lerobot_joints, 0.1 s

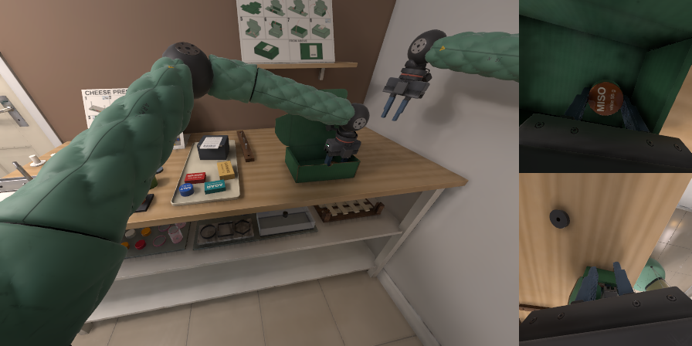R joints 117 43 -106 77 -66 94 -104, 892 -334 1042, -3 12 -99, -69 -72 -6, 29. L joints 113 8 -112 89 105 -73 95, 790 -160 859, 13 5 -99, 34 -94 0, 55. Torso joints 461. Base. Camera 151 14 1238, 81 17 -57, 20 -98 -1
{"right_j1.pos": 116.7, "right_j2.pos": 43.4, "right_j3.pos": -106.1, "right_j4.pos": 77.2, "right_j5.pos": -65.7, "right_j6.pos": 94.4, "right_j7.pos": -103.8, "right_grip.pos": 26, "left_j1.pos": 112.7, "left_j2.pos": 7.9, "left_j3.pos": -112.4, "left_j4.pos": 88.6, "left_j5.pos": 105.1, "left_j6.pos": -73.2, "left_j7.pos": 95.1, "left_grip.pos": 50, "t1.pos": 460.6, "forward.pos": 0.0, "left.pos": 0.0, "turn_left.pos": 0.0}

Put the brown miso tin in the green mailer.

{"right_j1.pos": 116.7, "right_j2.pos": 43.4, "right_j3.pos": -106.1, "right_j4.pos": 77.2, "right_j5.pos": -65.7, "right_j6.pos": 94.4, "right_j7.pos": -103.8, "right_grip.pos": 26, "left_j1.pos": 112.7, "left_j2.pos": 7.9, "left_j3.pos": -112.4, "left_j4.pos": 88.5, "left_j5.pos": 105.2, "left_j6.pos": -73.3, "left_j7.pos": 95.0, "left_grip.pos": 63, "t1.pos": 460.6, "forward.pos": 0.0, "left.pos": 0.0, "turn_left.pos": 0.0}
